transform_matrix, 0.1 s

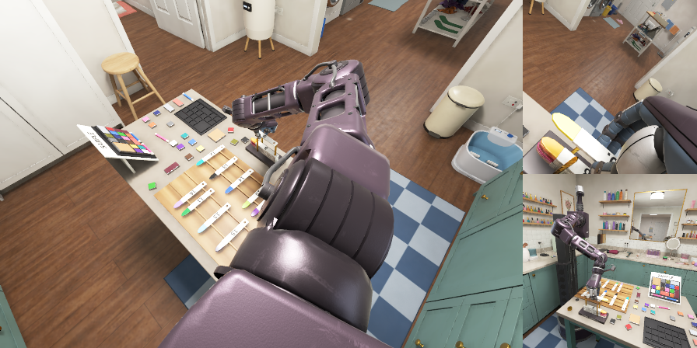R 326 -578 113, 6 -3 -100, -26 -97 1, 14, tips 13 26 105, 20 52 105, 5 52 106, -9 35 47, -18 35 43. Base. Head -64 56. Camera 82 -67 705, 24 -50 -83, -90 -44 0
matrix: 0.964 -0.261 0.057 0.326 -0.260 -0.965 -0.028 -0.578 0.063 0.012 -0.998 0.113; gripper: 0.014; thumb: 0.013 0.026 0.105; index: 0.020 0.052 0.105; middle: 0.005 0.052 0.106; ring: -0.009 0.035 0.047; little: -0.018 0.035 0.043
base: 0.000 0.000 0.000
head: -1.121 0.976

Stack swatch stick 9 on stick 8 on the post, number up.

matrix: 0.954 -0.297 0.047 0.321 -0.296 -0.955 -0.033 -0.584 0.055 0.018 -0.998 0.111; gripper: 0.000; thumb: 0.014 0.036 0.102; index: 0.020 0.047 0.104; middle: 0.005 0.047 0.104; ring: -0.009 0.036 0.047
head: -1.119 0.976
